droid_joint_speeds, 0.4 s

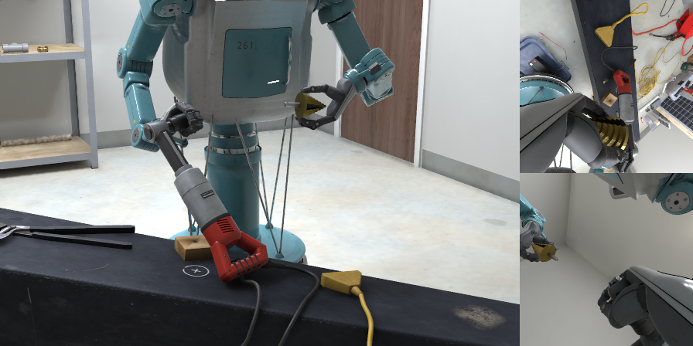R joints -36 4 10 110 -12 61 18, 325 -244 723, 96 19 -21, 19 11 98, 0, tips 14 49 118, 21 52 121, 4 45 119. L joints 32 23 -28 115 79 -80 127, 427 -4 778, -13 -99 9, 1 9 100, 53, tips 15 -13 124, 21 -82 125, 5 -81 126. Torso joints 142. Camera 1961 -900 1101, -86 43 -27, 45 89 0

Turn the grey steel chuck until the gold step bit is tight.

[0.40, -0.03, -0.46, -0.17, 0.36, 0.19, -0.77, 1.00, 0.014, 0.009, -0.011, -0.001, -0.002, 0.002, 0.000, -0.006, -0.001, 0.00, 0.00, 0.00, -0.01, 0.00, 0.00, -0.01, 0.61, 0.000, 0.000, 0.000, 0.000, 0.000, 0.000, 0.000, 0.000, 0.000, 0.002]
